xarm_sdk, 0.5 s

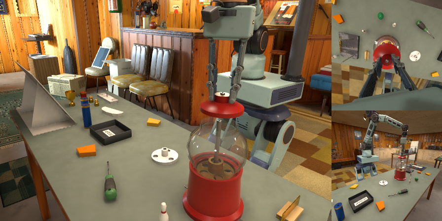R 455 278 321, 1 0 -100, 54 -84 0, 32. Base. Camera 864 665 486, -51 -78 -36, -84 55 0
arm.set_servo_cartesian([454.8, 278.1, 321.4, 179.7, -0.4, 32.6])
arm.set_gripper_position(200)
base.move(0.0, 0.0, 0.0)

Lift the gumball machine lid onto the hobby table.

arm.set_servo_cartesian([361.6, 284.5, 320.2, 180.0, 0.1, 32.6])
arm.set_gripper_position(0)
base.move(-0.1, 0.0, 0.0)
